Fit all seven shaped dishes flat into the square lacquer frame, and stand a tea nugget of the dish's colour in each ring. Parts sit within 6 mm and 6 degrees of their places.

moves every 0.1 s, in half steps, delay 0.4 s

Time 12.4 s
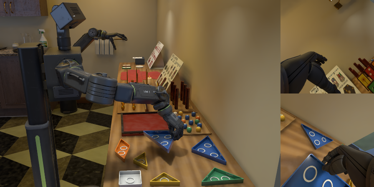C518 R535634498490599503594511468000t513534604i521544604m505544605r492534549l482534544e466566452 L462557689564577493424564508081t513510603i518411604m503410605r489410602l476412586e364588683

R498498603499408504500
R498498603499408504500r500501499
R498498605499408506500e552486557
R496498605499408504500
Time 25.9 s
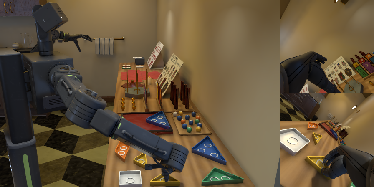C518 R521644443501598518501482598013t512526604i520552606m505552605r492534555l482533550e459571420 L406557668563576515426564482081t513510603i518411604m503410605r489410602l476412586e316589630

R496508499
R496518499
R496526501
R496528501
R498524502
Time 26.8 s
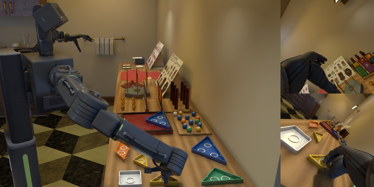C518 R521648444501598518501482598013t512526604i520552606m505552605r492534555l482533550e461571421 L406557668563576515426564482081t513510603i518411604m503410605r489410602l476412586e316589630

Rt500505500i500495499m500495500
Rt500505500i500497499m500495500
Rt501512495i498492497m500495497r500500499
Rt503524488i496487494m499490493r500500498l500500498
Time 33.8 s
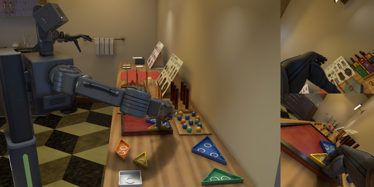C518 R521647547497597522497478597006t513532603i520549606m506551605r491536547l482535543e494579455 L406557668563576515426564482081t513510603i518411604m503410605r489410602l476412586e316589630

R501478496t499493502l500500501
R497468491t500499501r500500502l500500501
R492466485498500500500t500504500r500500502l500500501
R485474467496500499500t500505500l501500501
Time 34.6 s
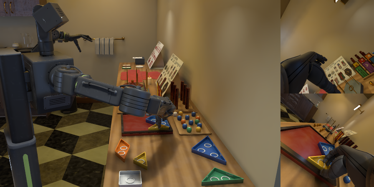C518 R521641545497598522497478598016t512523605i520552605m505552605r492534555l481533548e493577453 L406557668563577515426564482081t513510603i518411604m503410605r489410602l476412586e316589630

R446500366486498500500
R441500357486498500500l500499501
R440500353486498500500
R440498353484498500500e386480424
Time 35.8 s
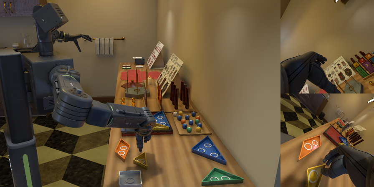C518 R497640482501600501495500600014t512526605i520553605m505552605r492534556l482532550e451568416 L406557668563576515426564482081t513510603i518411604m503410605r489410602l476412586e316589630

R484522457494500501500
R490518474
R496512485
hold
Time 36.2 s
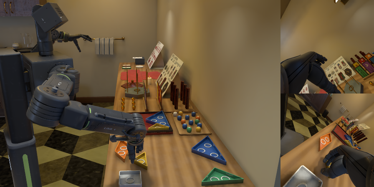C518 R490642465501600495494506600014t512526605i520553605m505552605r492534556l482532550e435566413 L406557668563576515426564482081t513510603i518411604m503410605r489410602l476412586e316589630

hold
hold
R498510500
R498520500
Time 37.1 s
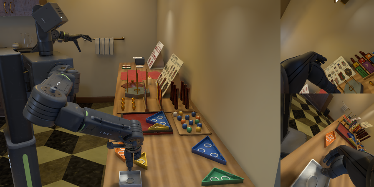C518 R488646460501600492494508600014t512526605i520553605m505552605r492534556l482532550e434566413 L406557668563576515426564482081t513510603i518411604m503410605r489410602l476412586e316589630

R500504500t500507500i500495500m500495500
Rt500507500i500494500m500495500
R500496500t500506499i500494500m500495500
R498480500t500504499
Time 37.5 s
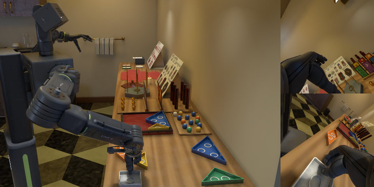C518 R488651460501600492494508600013t512527605i520552605m505552605r492534556l482532550e436567413 L406557668563576515426564482081t513510603i518411604m503410605r489410602l476412586e316589630

R498460500t502516494i498494497m500494496r500500499l501500499
R499436506500498500500t504528487i497489494m499489493r500500497l501500498
R500420514500496500500t505536479i496485492m498485490
R501428533500492500500t505534480l501500498
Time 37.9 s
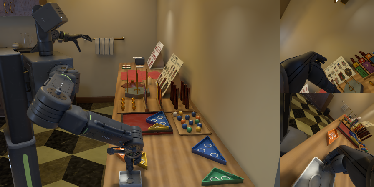C518 R488651460501600492494508600000t512533606i520546606m505546606r492534556l482532550e436567413 L406557668563576515426564482081t513510603i518411604m503410605r489410602l476412586e316589630

R504448553500488500500t505534480r500500498l501500498e518502503
R506472578500482500500r500500498
R508486602500478500500r500500498l500500498
R511496625500472500500
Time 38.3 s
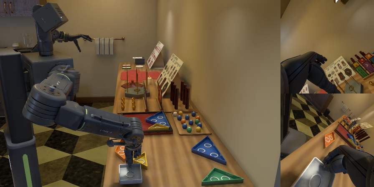C518 R488642461501600492494508599000t512535605i520545605m506545605r492534553l482532549e432564413 L406557668563576515426564482081t513510603i518411604m503410605r489410602l476412586e316589630

R512498646502468500500m498484490r500500498l500500498
R512500656502466500500
R511500662502464500500
R511500664500464500500t506534480m499485491r500501498l500501499
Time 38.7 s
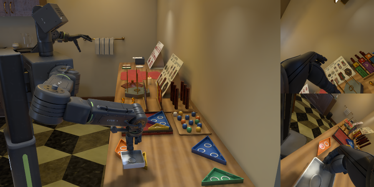C518 R489635473502600492484508598000t512535605i520545605m506545605r492534551l483533546e438565413 L406557668563576515426564482081t513510603i518411604m503410605r489410602l476412586e316589630

R511498666500464500500e649532610
R511498666502464498500e638522627
R511498666502464498500e624518641
R511498664502464498500
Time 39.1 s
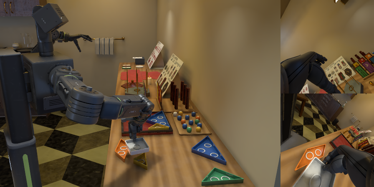C518 R491635498503600492465508594000t512535605i520545605m504545605r492533549l482533545e462569421 L406557668563577515426564482081t513510603i518411604m503410605r489410602l476412586e316589630

R512498660500464498500
R511496649500466498500
R509498635502470498500
R507502610502476498500
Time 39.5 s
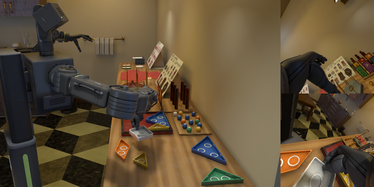C518 R493636526504600493446508584000t512535605i520545605m506545605r492534548l482534544e487573442 L407557668563577515426564482081t513510603i518411604m503410605r489410602l476412586e316589630

R505506586502482498500
R505510559502486498500
R504514539
R503512523502494498500e503502533
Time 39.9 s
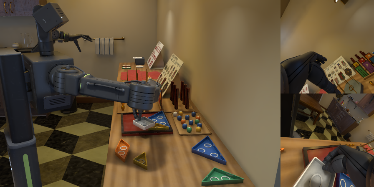C518 R495635552505600494430508571000t512535605i520545605m506545605r492534548l482534544e500577469 L406557668563577515426564482081t513510603i518411604m503410605r489410602l476412586e316589630

R502508510
R501502504
hold
hold
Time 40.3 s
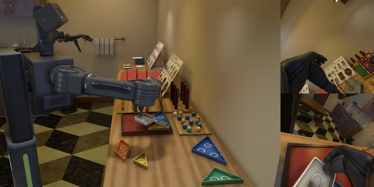C518 R496637565506600495424508564000t512535605i520545605m506545605r492534548l482534544e502579482 L406557668563577515426564482081t513510603i518411604m503410605r489410602l476412586e316589630

hold
hold
hold
R499498494
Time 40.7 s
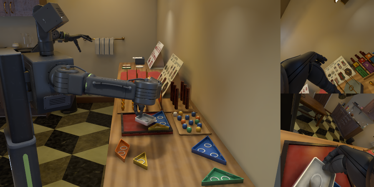C518 R496638567506600495423508563000t512535605i520545605m506545605r492534548l482534544e502579485 L406557668563576515426564482081t513510603i518411604m503410605r489410602l476412586e316589630

hold
hold
Rm498484490r499501499l500501499
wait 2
R498506500493504493500
R498514502486506488500m500485491r500501500l500501500
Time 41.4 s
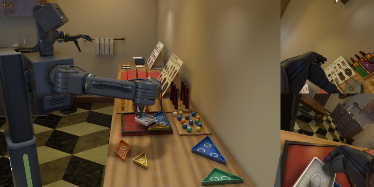C518 R496638566506600496423508563000t512535605i520545605m506545605r492534548l482534544e502579484 L406557668563576515426564482081t513510603i518411604m503410605r489410602l476412586e316589630

R498520502488504488500
R498520502493502493500
R498518500
R500518498
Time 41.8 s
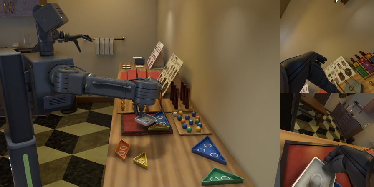C518 R496639566508599493424510564000t512535605i520545605m504545605r491535547l482535543e502579484 L406557668563576515426564482081t513510603i518411604m503410605r489410602l476412586e316589630

R500518498
R498520498
R500516498
R502514498500500498500
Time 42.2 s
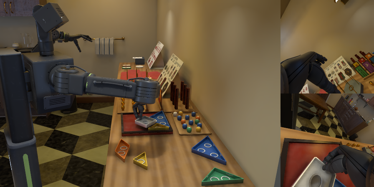C518 R496643567512599489425516565000t512535605i520545605m504545605r491536547l481535543e502579487 L406557668563576515426564482081t513510603i518411604m503410605r489410602l476412586e316589630

R505510497
R507506497
R505504497
hold
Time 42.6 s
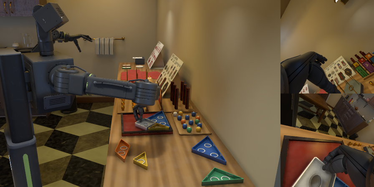C518 R497646567512599489425516565000t512535605i520545605m504545605r491536547l481535543e502581488 L406557668563576515426564482081t513510603i518411604m503410605r489410602l476412586e316589630

hold
hold
Rt504527487i497488495m500488494
Rt501510497i499496499m500496499
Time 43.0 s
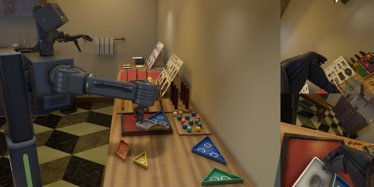C518 R498647567513599489426517565000t512535605i520545605m504545605r491536547l481535543e502581488 L406557668563576515426564482081t513510603i518411604m503410605r489410602l476412586e316589630

Rt500499500i500501500m500501500
Rt500499500
Rt500499499i500502499m500502499
Rt500499500i500502500m500502500
Rt501494499i500506500m500506500r500499501l500499501
Rt501493499r500499504l500500502
Rt501495500i500503500m501503500r500499503l500499503
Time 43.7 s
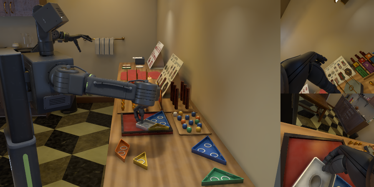C518 R498647567513599489426517565001t512533605i520547605m504547605r491536547l481535543e502582488 L406557668563576515426564482081t513510603i518411604m503410605r489410602l476412586e316589630

Rt500498500m501500500r500499506l501498505
R500498498
R500484498l500500501
R500470498r500500502l500500501
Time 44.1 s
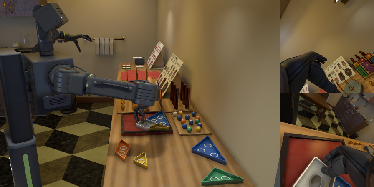C518 R498647567513599489426517565012t512527604i520552605m504552605r491535550l481535544e502582488 L406557668563576515426564482081t513510603i518411604m503410605r489410602l476412586e316589630

R503460494500504500500
R510460489500508500500l501499502
R523470481500518500500e501480478
R537484471500528502500m500501500e499484465
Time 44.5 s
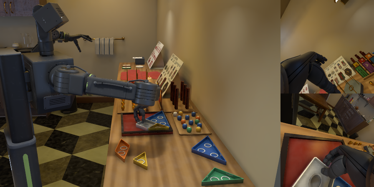C518 R498646567513599489426517565013t512527604i520552605m505552605r491534554l482533548e502581488 L406557668563576515426564482081t513510603i518411604m503410605r489410602l476412586e316589630

R555494458502542500500e497488453
R571498446502556500500
R589500433502570500500
R603498423500580500500
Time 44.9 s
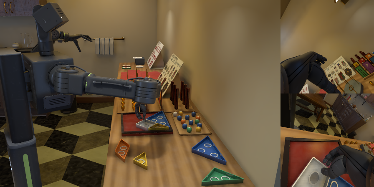C518 R500640565512599488430517569013t512527604i520552605m505552605r492534556l482532550e502578485 L406557668563576515426564482081t513510603i518411604m503410605r489410602l476412586e316589630

R614498416500586500500
R619498411500590498500e482486434
R621498410502594498500e483484443
R622498408502594498500
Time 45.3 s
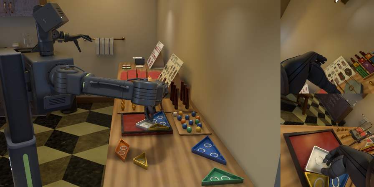C518 R513640556507599485457516589013t512527604i520552605m505553605r492534556l482532550e501577476 L406557668563576515426564482081t513510603i518411604m503410605r489410602l476412586e316589630

R621498410502596498500
R621498410500594498500
R623498410500596498500
R623498410501594496500
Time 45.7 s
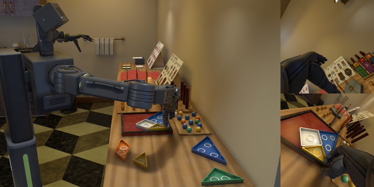C518 R533640541498599484509516598013t512527604i520552605m505553605r492534556l482532550e498575464 L406557668563576515426564482081t513510603i518411604m503410605r489410602l476412586e316589630

R621498410499594496500e506492515
R615498413499590496500
R605496421498584498500
R594496430498574498500
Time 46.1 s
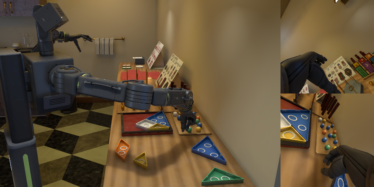C518 R553640526490599488560515579013t512527604i520552605m505553605r492534556l482532550e497574459 L406557668563576515426564482081t513510603i518411604m503410605r489410602l476412586e316589630

R576502443498560498500
R557508456499546496500
R539516470499532496500
R527520480498522498500
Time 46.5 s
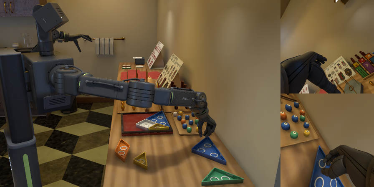C518 R573640512486599495591515538013t512527604i520552605m505553605r492534556l482532550e498573463 L406557668563576515426564482081t513510603i518411604m503410605r489410602l476412586e316589630

R516516488498514498500
R509510495
hold
hold
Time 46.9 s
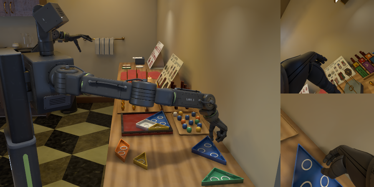C518 R583642505486599498598515513013t512527604i520552605m505553605r492534556l482532550e500576470 L406557668563577515426564482081t513510603i518411604m503410605r489410602l476412586e316589630

R498500500500500500500
hold
hold
hold
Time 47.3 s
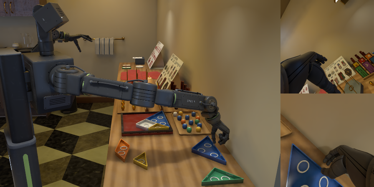C518 R585643504486599498599514508013t512527604i520552605m505553605r492534556l482532550e501577473 L406557668563576515426564482081t513510603i518411604m503410605r489410602l476412586e316589630

hold
hold
R498498502
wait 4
R496510499
R496520501
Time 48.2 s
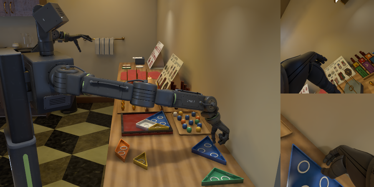C518 R584644504486599498599514508013t512527604i520552605m505553605r492534556l482532550e501577473 L406557668563577515426564482081t513510603i518411604m503410605r489410602l476412586e316589630

R496530501
R496532501
R496528497
R498520498t500502500i500497500m500498500
Rt500505500i500495500m500496500
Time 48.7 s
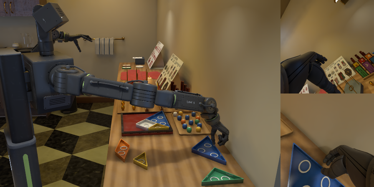C518 R584646505486599498599514508013t512527604i520552605m505553605r492534556l482532550e501578474 L406557668563576515426564482081t513510603i518411604m503410605r489410602l476412586e316589630

Ri500495500m500496500
Rt500504500i500495500m500495500
R498498500t500504500i500495500m500495500
Rt500504500i500495500m500495500
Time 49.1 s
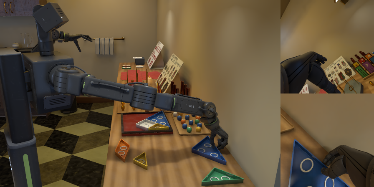C518 R584650505486599498599514508011t512528604i520551605m505552605r492534556l482532550e501581475 L406557668563577515426564482081t513510603i518411604m503410605r489410602l476412586e316589630

R498496500i500499499m500495500
R496478499t501512495i498493497m499495497r500500499l500501499
R496456499t503524488i497487493m499490493r500500497l500500498
R494428501500498500500t505533480i496484491m499487490e500456476
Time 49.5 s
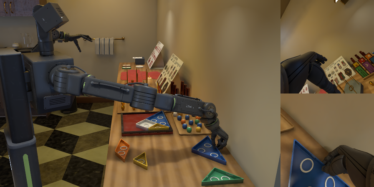C518 R584651505486599498599514508001t513532605i520546606m505546605r492534556l482532550e501581476 L406557668563577515426564482081t513510603i518411604m503410605r489410602l476412586e316589630

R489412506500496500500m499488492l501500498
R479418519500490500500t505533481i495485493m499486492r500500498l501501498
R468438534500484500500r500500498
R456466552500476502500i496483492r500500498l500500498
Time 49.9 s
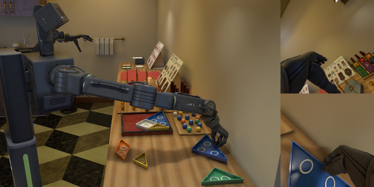C518 R584647505486599498599514508000t512533604i521543606m506544604r492534554l482533549e501580474 L407557668563577515426564482081t513510603i518411604m503410605r489410602l476412586e316589630

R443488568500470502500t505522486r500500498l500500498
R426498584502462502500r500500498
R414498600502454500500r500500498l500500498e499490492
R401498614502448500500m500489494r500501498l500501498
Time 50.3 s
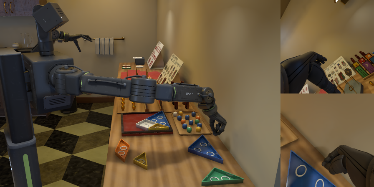C518 R580634509487599497598513515000t512542601i519541605m504541603r492534552l483533546e500572469 L406557668563576515426564482081t513510603i518411604m503410605r489410602l476412586e316589630

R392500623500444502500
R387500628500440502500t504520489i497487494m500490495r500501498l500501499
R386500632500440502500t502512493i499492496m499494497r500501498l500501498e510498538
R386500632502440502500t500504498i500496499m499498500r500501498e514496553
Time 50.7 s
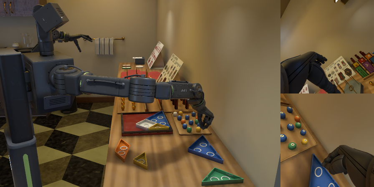C518 R568633523488599494592514536000t512542601i519541605m504541603r492534549l482533544e499570466 L406557668563577515426564482081t513510603i518411604m503410605r489410602l476412586e316589630

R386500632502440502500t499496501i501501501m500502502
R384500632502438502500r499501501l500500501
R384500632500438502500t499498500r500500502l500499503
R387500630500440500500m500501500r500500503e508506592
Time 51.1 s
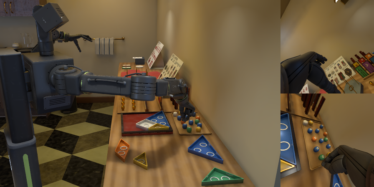C518 R550634545490599489575514565000t512542601i521540604m504541603r492535547l482535542e500570469 L406557668563577515426564482081t513510603i518411604m503410605r489410602l476412586e316589630

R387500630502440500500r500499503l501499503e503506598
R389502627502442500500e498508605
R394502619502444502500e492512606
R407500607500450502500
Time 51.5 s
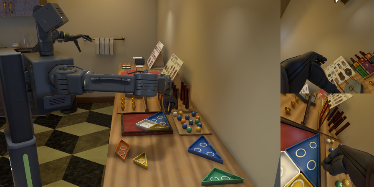C518 R531634567494599486547515587000t512538602i521541605m504542605r492536548l481534543e503570481 L406557668563577515426564482081t513510603i518411604m503410605r489410602l476412586e316589630

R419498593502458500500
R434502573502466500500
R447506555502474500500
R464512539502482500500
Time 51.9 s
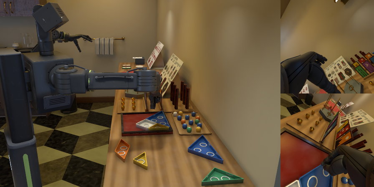C518 R513634589499599485515515598000t512538602i521541605m504542605r492535550l482534546e503571498 L406557668563577515426564482081t513510603i518411604m503410605r489410602l476412586e316589630

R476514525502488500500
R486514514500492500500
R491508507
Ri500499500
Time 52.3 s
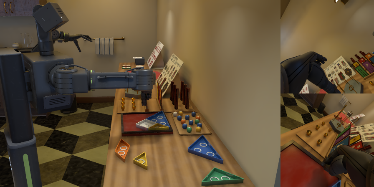C518 R502635602501599485495515599000t512538602i521541605m504542605r492535550l482534546e500574511 L406557668563577515426564482081t513510603i518411604m503410605r489410602l476412586e316589630

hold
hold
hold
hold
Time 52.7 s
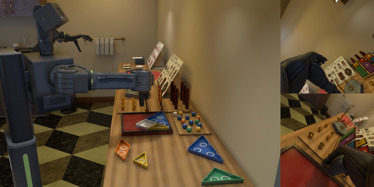C518 R499637605502599485491515598000t512538602i521541605m504542605r492535550l482534546e498576515 L406557668563577515426564482081t513510603i518411604m503410605r489410602l476412586e316589630

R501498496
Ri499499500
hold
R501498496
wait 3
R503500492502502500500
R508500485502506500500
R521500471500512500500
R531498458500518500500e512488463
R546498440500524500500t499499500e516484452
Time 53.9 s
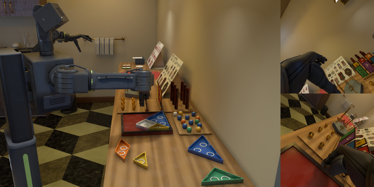C518 R499637605502599485491515598000t512538602i521541605m504542605r492535550l482534546e498576515 L406557668563576515426564482081t513510603i518411604m503410605r489410602l476412586e316589630

R558498426500530500500r500500501
R571498410500538500500t499496500i501504501m500503501r500500502l500500501
R583498395500546500500t499491501i501508501m500508501r500500502
R593498385500550500500t500488501i501511501m500510501r500500503l500500501
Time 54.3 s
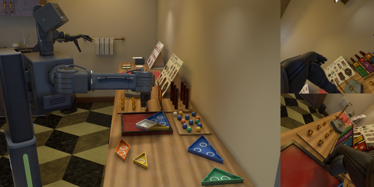C518 R502637601501599485496515599000t512538602i521541605m504542605r492535550l482534546e500575511 L406557668563576515426564482081t513510603i518411604m503410605r489410602l476412586e316589630

R598498378500554500500i501511501r500500502l500500501e505488406
R601498372500556500500t501495501i500507499m501504500r500500502l500500501e499486405
R601498370500556500500i499503499l500500501e494488410
R601498370500556500500t500500501l500500501e492494422
